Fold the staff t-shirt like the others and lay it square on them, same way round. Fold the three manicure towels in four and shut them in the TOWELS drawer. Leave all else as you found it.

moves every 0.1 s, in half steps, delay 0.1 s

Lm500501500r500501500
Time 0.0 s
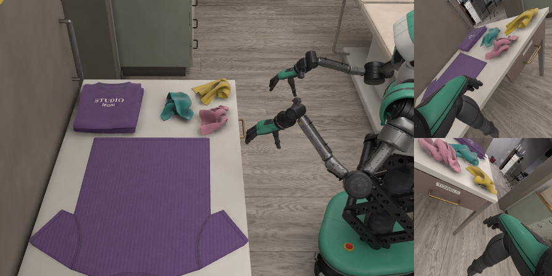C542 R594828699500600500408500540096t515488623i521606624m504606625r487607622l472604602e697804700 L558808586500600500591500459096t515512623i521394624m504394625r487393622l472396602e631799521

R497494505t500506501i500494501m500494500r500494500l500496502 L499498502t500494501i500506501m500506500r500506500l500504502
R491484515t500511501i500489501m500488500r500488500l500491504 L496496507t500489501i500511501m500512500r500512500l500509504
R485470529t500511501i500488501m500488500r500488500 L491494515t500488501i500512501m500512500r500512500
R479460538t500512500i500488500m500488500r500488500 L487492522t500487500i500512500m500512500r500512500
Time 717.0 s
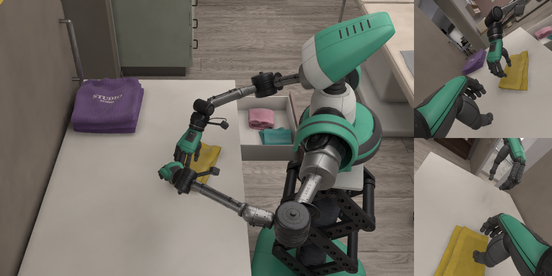C542 R486814562499600498450498414046t515516624i521577626m504578625r487578622l473580609e560778639 L476794518493598520533521408047t515484624i521423625m504422625r487422622l472420609e557750442

R496538491501484498500 L494494491500512500500e487500507
R500546498 L496494493500508500500
R502544501 L497496495500504500500
R500536502
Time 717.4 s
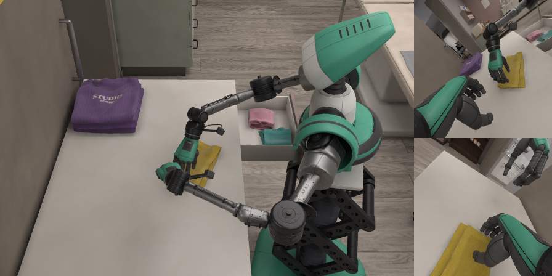C542 R485823560501600500459500409046t515516624i521577626m504578625r487578622l473580609e558778633 L474793516495598520525521406047t515484624i521423625m504422625r487422622l472420609e554751443

R500520500 L500500498500502500500
hold
hold
hold
hold
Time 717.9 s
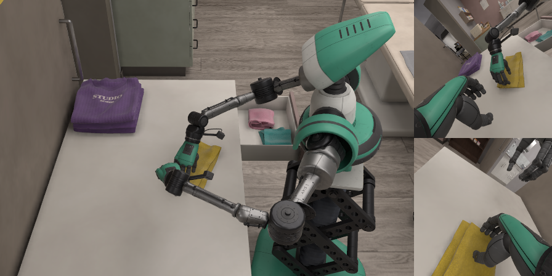C542 R485826560500600499458500409046t515516624i521577626m504578625r487578622l473580609e559780632 L474793516495598521524521405047t515484624i521423625m504422625r487422622l472420609e553752444

hold
R500502500
R500504500
R502506500
R502506500
R500506500
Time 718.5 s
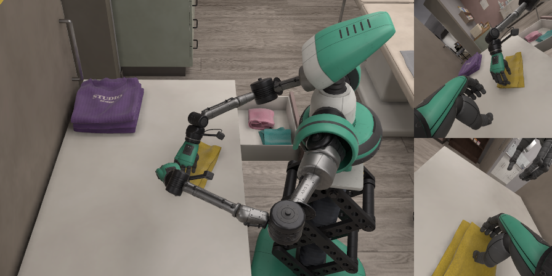C542 R485827560500600499458500409046t515516624i521577626m504578625r487578622l473580609e559780632 L474793516495598521524521405047t515484624i521423625m504422625r487422622l472420609e553752444

R500506500
R500506500
R502506500
R502506500
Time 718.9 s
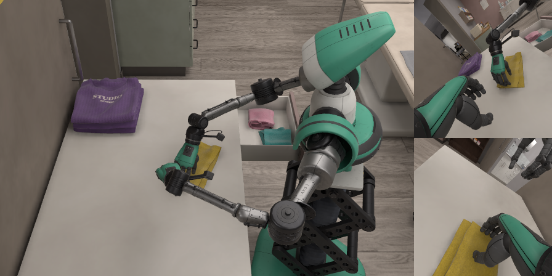C542 R485829560500600499458500409046t515516624i521577626m504578625r487578622l473580609e560781632 L474793516495598521524521405047t515484624i521423625m504422625r487422622l472420609e553752444

R500506500
R500506500
R500504500
R500506502
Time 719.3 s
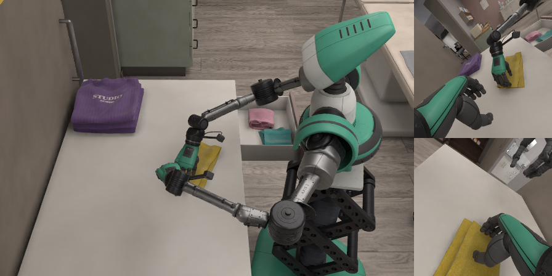C542 R485830560500600499458500409046t515516624i521577626m504578625r487578622l473580609e560781632 L474793516495598521524521405047t515484624i521423625m504422625r487422622l472420609e553752444

R500506500
hold
R500504500
R500506502
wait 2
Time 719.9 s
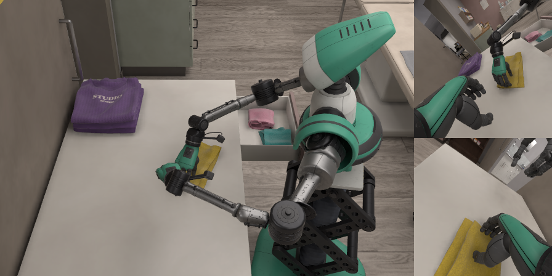C542 R485831560500600499458499409046t515516624i521577626m504577625r487578622l473580609e560782632 L474793516495598521524521405047t515484624i521423625m504422625r487422622l472420609e553752444

Rt500503500i500497500m500497500r500497500l500497500
R500506502502500500500t500505500i500495500m500495500r500495500l500495500
R501506504i500495500r500495500l500495500
R501506506t500505500i500494500m500495500r500495500l500495500
R502506508t500505500i500494500m500495500r500495500l500495500
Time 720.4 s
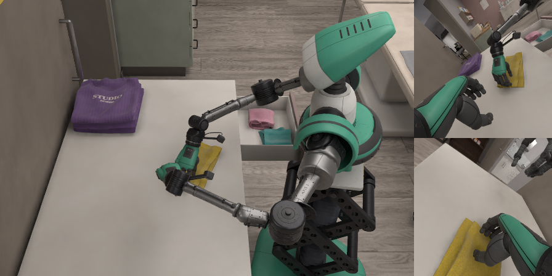C542 R485831560500600500458500409039t515519624i521573626m504573625r487573622l473575609e560782632 L474793516495598521524521405047t515484624i521423625m504422625r487422622l472420609e553752444

Ri500494500m500495500r500495500l500495500
R503506505t500505500i500494500m500495500r500495500l500495500
R504508507t500505500i500493500m500495500r500495500l500495500
R502508508t500506499i500493499m500495500r500495500l500495500
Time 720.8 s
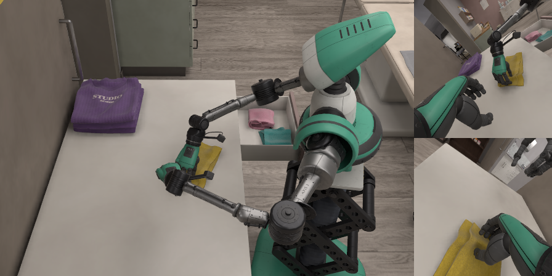C542 R486831561500600500458500409030t515522625i521567626m504568625r487566622l472569609e560782632 L474793516495598521524521405047t515484624i521423625m504422625r487422622l472420609e553752444

R502508508t500506499i500493499m500495500r500495500l500495500
R502508508t500506500i500493500m500496501r500495500l500495500
R502506508i500495500m500496500r500495500l500495500
R502508508t500505500i500494500m500496500r500495500l500495500
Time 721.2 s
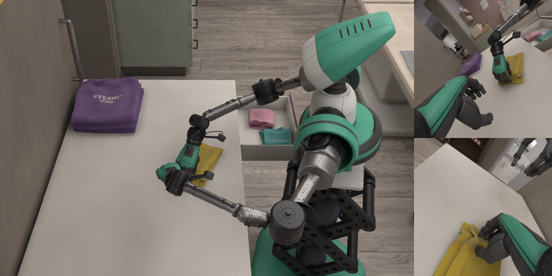C542 R486831562500600500458499409019t515527625i521560626m504562625r487561622l472562609e561782633 L474793515495598521524521405047t515484624i521423625m504422625r487422622l472420609e553752444

R502508508t500507499i500493499m500495500r500495500l500495500
R504508507i500493499r500495500l500495500
R504508507t500507500i500497499m500495500r500495500l500495500
R502508508t501502500m500495500r500495500l500495500
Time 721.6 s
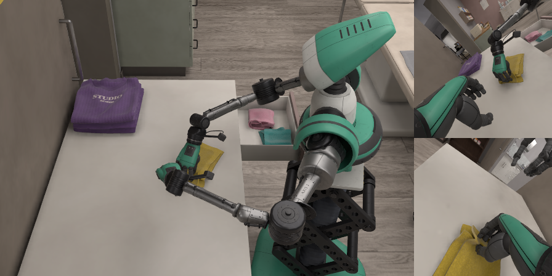C542 R487831562500600500458499409012t514530625i521557626m504557625r487554622l472556609e561782634 L474793515495598521524521405047t515484624i521423625m504422625r487422622l472420609e553752444

R502508508m500495500r500494500l500495500
R502508508t501501499m500494499r500494500l500495500
Rt502520495i499490497m500496498r500499499l501500500
Rt504535487i499483493m500493496
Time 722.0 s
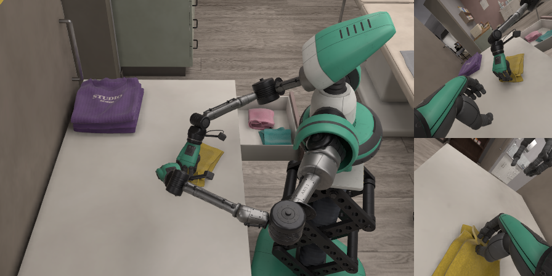C542 R487831563500600500459499409011t514529625i521557626m504554626r487548622l472550609e561782635 L474793515495598521524521405047t515484624i521423625m504422625r487422622l472420609e553752444

Rt507544478i498477489m501490494
Rt507541478i498477489m501488494r500498500l500499500
R501508504
Ri497477489
Rt507540478m501486493r501497499l500499500
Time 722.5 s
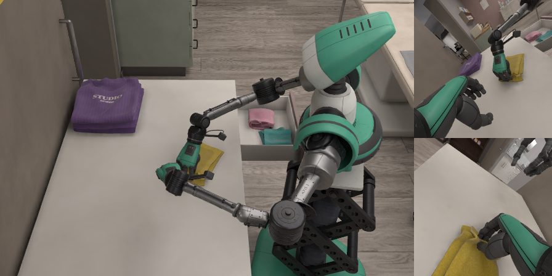C542 R487831563500600500459499409003t514537624i522555626m504555626r487551623l473550609e561782635 L474793516495598521524521405047t515484624i521423625m504422625r487422622l472420609e553752444

Ri498476488r502492496
R500500500500500500500l500499500
R501498504498500500500r502493497
R502498510
R505490513496502501500
R505480513492500502500
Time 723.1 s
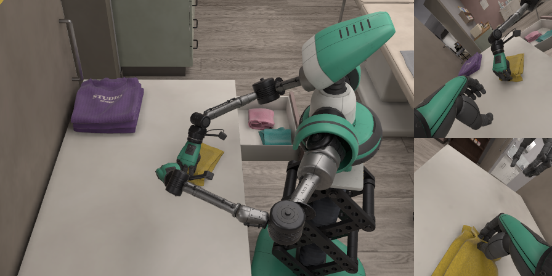C542 R487830564499600499459499409003t513537624i520555626m502555626r488549622l473549609e562783636 L474793516495598521524521405047t515484624i521423625m504422625r487422622l472420609e553752444

R506476515490500502500
R508478516491500504500
R509480518491500504500i499475488
R509480520490500502500
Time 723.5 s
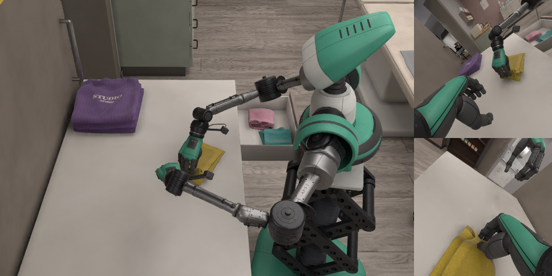C542 R488826567497600493459492409003t513537624i520555626m502555626r488549622l473549609e565784641 L474793516495598521524521405047t515484624i521423625m504422625r487422622l472420609e553752444

R510484522488500503500
R510486524489500505500m502486493
R510490524489500505500t507540478
R510490524487500505500
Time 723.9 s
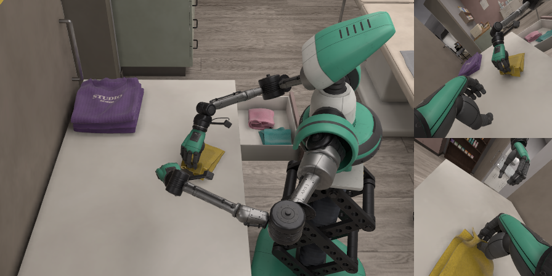C542 R490822571494599485459484410003t514537624i521555626m502555626r488549622l473549609e570785646 L474793516495598521524521405047t515484624i521423625m504422625r487422622l472420609e553752444

R513494526485500506500i498474488m504486493
R511494526485500506500t507540478
R513496528485500506500
R513496526485500506500
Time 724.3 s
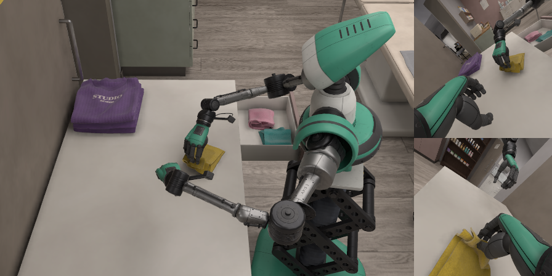C542 R493820576489596475460473412003t515538624i522555626m504556627r488547621l473549609e576788652 L474793516495598521524521405047t515484624i521423625m504422625r487422622l472420609e553752444

R510498522489500505500m500484492
R506498517493500504500
R504500509
R501500504498500500500t506540478
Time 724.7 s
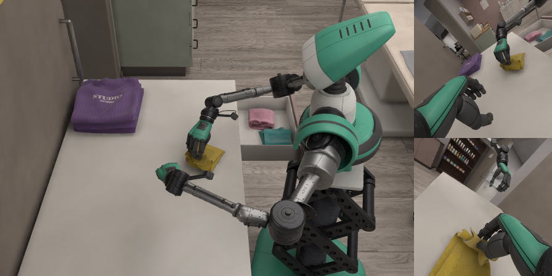C542 R495820580485593467461464415002t515538624i522556627m504556627r488546621l473549609e582790655 L474793516495598521524521405047t515484624i521423625m504422625r487422622l472420609e553752444

R500500500
Ri497473487
hold
R503500505498500500500
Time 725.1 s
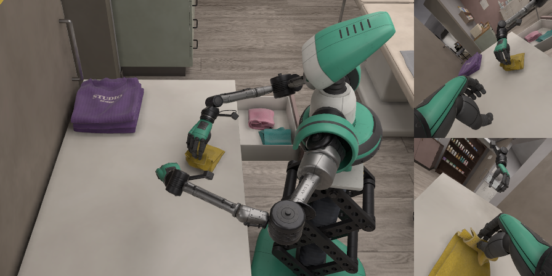C542 R495820581485593466462463415002t515538624i522556627m503556627r488546621l473549609e582790655 L474793516495598521524521405047t515484624i521423625m504422625r487422622l472420609e553752444

R505500511494500501500
R509502518490500502500
R510502522489500505500
R510502522487500507500
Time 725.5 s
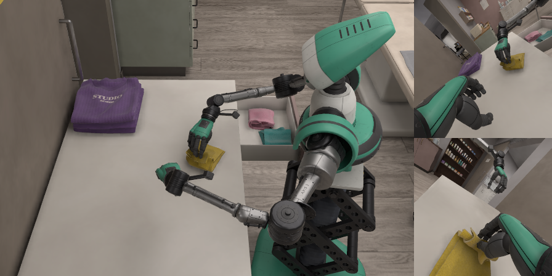C542 R496820583483591461462458417002t515539624i521556627m503556627r488546621l473549609e585791656 L474793516495598521524521405047t515484624i521423625m504422625r487422622l472420609e553752444

R509504520487502505500
R509506520489502505500
R509506518491500504500
R508512515493500504500
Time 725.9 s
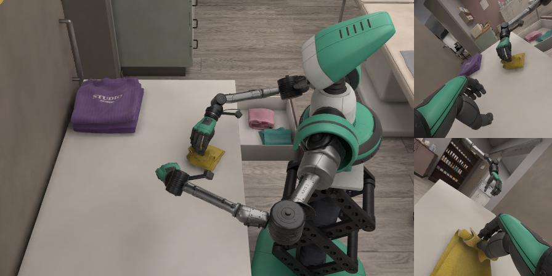C542 R498821587479586454464449422002t515539624i521556627m503556627r488546621l473549609e591794657 L474793516495598521524521405047t515484624i521423625m504422625r487422622l472420609e553752444

R505518513494500501500
R504516509
R504512507498500500500m502483491e505500503
R501508504
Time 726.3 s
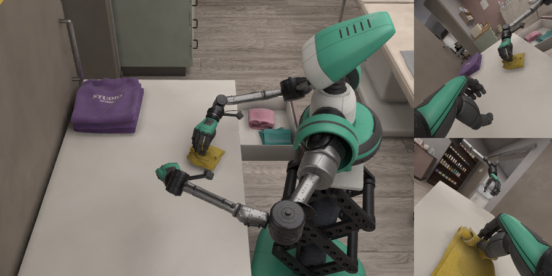C542 R499823590478584451465446424002t515539624i521556627m504556627r488546621l473549609e594796657 L474793516495598521524521405047t515484624i521423625m504422625r487422622l472420609e553752444

hold
hold
hold
R503498503
R504498507
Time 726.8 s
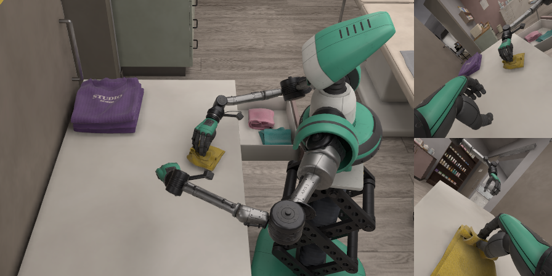C542 R499824590478584450465446424002t517539624i522556627m509556627r488545621l473549609e594796657 L474793516495598521524521405047t515484624i521423625m504422625r487422622l472420609e553752444

R504498509
R504498507
R504498507
R504498507
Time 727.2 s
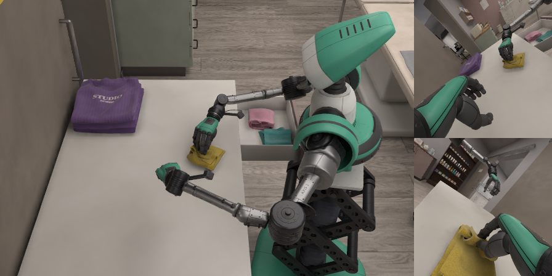C542 R500824592478584450465446424002t517539624i522556627m509556627r488545620l473549609e595796658 L474793516495598521524521405047t515484624i521423625m504422625r487422622l472420609e553752444

hold
R500500502
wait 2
Ri497474488
R500496500504500499500t503533483i498477490m496486493r500501500l499503501
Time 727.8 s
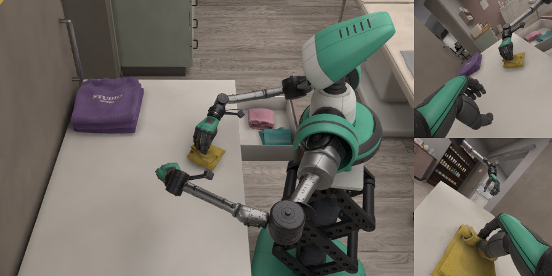C542 R500824592478584450465446424002t517539624i522556627m509556627r488545620l473549609e596795659 L474793516495598521524521405047t515484624i521423625m504422625r487422622l472420609e553752444

R500494498506498499500t500512494i499496497m495500497r499508500l498511501
R499490496510498498500t499488500i500512499m497513499r499524502l498523501
R500488494511500495500t499480501i501517499m498519499r499529502l500521500
R500488492513500495500t499477501i500517498m498516498r500521500l501513499
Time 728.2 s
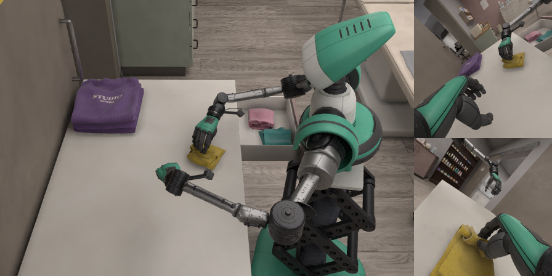C542 R500823592479586454465449421007t516538623i521561627m505561626r487555621l471560611e594794659 L474793516495598521524521405047t515484624i521423625m504422625r487422622l472420609e553752444

R498490492513500495500t499487501i500509499m499508499l502508499
R498492492513500495500t500496500i500502500m500501500r500502499
R498494492513500495500t500501500
R498496492513500495500m500499500
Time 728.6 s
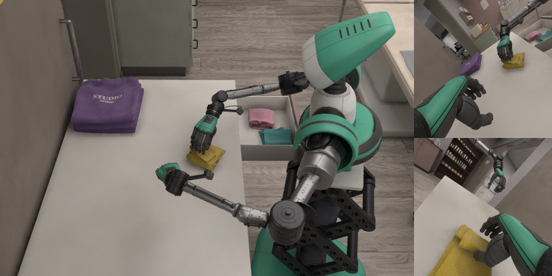C542 R500821591483591462463459417043t515518625i521576625m504576625r487575621l472576610e591791661 L474793516495598521524521405047t515484624i521423625m504422625r487422622l472420609e553752444

R496496493511500495500
R496498491511500495500
R496498491513500495500
R498498490513500495500
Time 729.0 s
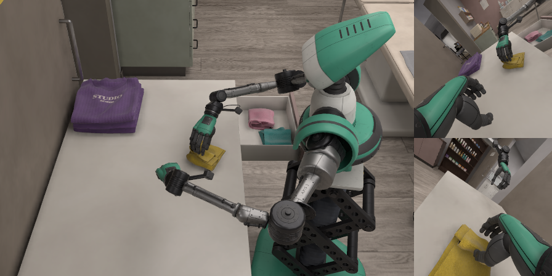C542 R499821590487595471461468414041t515519624i521575626m504575625r487575621l472577610e587789661 L474793516495598521524521405047t515484624i521423625m504422625r487422622l472420609e553752444

R498498490513500495500
R495498489513500495500
R495498489513500495500
R495498489513500495500
